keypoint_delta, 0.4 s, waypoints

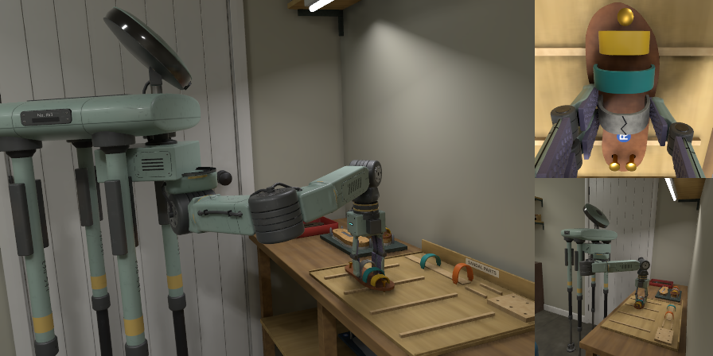R 237 412 1119, 0 100 0, -95 0 -31, 49. Base. Camera 1259, -1 15 99, 100 6 0

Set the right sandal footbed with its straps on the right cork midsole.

R500489500490500497510500503 B500500500
